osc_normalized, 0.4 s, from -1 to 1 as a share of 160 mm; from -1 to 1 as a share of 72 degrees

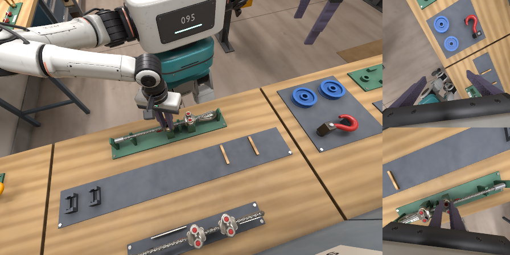R 344 -189 95, 0 0 -100, -60 -80 0, 18. L 327 327 300, 0 0 -100, 88 -47 0, 128. Base. Camera 683 -216 646, -46 16 -87, 42 91 -5

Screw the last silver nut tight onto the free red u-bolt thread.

[0.001, -0.004, -0.004, 0.001, 0.001, -0.008, 0.48, 0.000, 0.000, 0.000, 0.000, 0.000, 0.000, -1.00, 0.000, 0.000, 0.000]
